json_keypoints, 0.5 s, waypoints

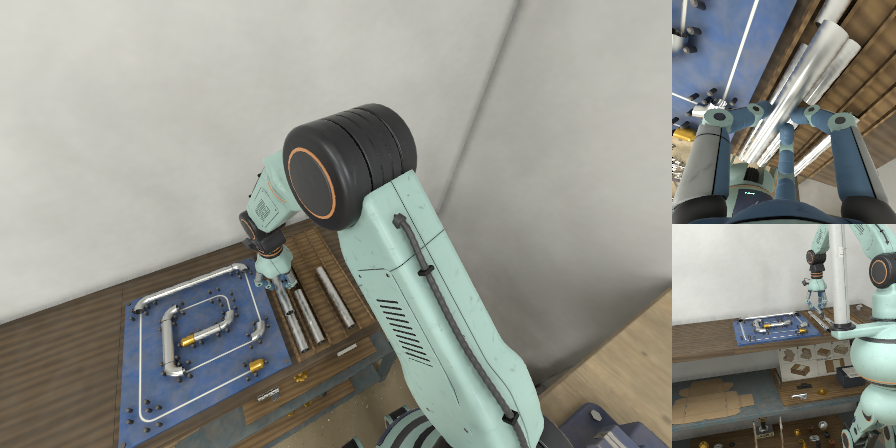R 479 129 883, 2 -1 -100, 1 -100 1, 21, tips 0 -24 146, 11 11 143, -11 11 143. Base. Camera 45 173 1529, 63 -32 -71, -45 -89 0
{"arm": {"points": [475.9, 129.4, 1003.3, 478.7, 149.3, 883.2, 479.0, 108.3, 883.5], "thumb": [0.0, -24.0, 146.1], "index": [11.0, 11.1, 142.9], "middle": [-11.3, 11.0, 142.9]}, "base": [0.0, 0.0, 0.000]}

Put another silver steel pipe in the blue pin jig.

{"arm": {"points": [508.9, 203.0, 989.7, 513.4, 216.0, 869.8, 513.6, 189.7, 869.8], "thumb": [0.0, -11.4, 141.1], "index": [6.6, 4.0, 139.6], "middle": [-6.2, 3.0, 139.0]}}
